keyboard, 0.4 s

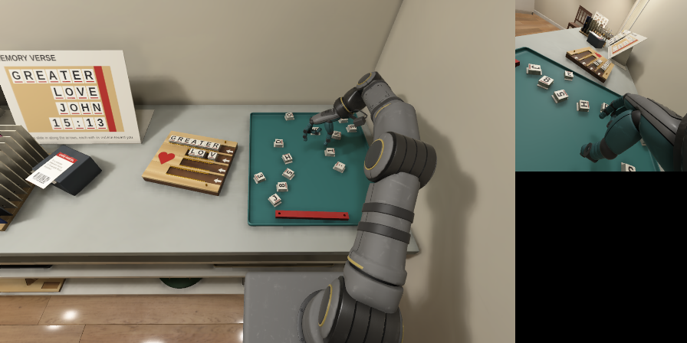R 186 554 548, -7 98 -20, -95 0 32, 34, tips 13 7 104, 13 71 105, 5 36 62. Base. Head 0 53. Camera 634, 0 80 61, 100 0 0

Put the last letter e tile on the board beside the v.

> d62 w46 i8 e25 l6
